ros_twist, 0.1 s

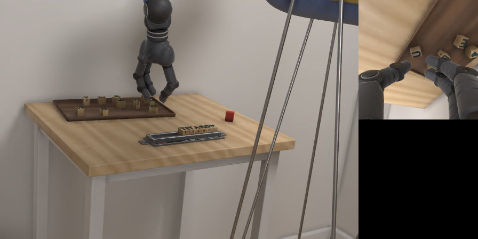R 677 -377 867, 10 -24 -97, 99 -3 11, 27, tips 0 -25 177, 15 24 178, -15 24 178. Base. Camera -189 944 1273, 49 -82 -29, -84 -53 9

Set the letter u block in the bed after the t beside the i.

twist: {linear: {x: -0.001, y: 0.012, z: -0.050}, angular: {x: 0.00, y: 0.00, z: 0.00}}
gripper: {position: 0.027}
thumb: {thumb_x: 0.000, thumb_y: 0.000, thumb_z: 0.000}
index: {index_x: 0.000, index_y: 0.000, index_z: 0.000}
middle: {middle_x: 0.000, middle_y: 0.000, middle_z: 0.000}
cmd_vel: {linear: {x: 0.000, y: 0.000}, angular: {z: 0.00}}
